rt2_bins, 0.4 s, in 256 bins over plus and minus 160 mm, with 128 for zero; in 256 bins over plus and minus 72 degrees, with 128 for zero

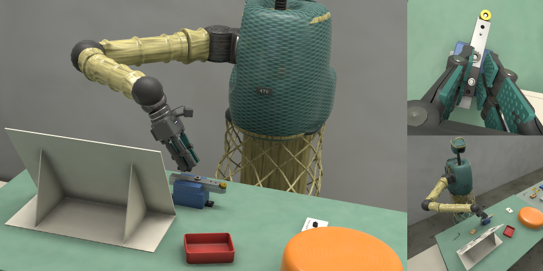R 776 -78 129, -2 54 -84, 100 4 0, 15. Camera 2304 462 902, -87 -28 -39, -33 94 4

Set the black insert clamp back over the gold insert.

0 126 183 130 128 128 128 255
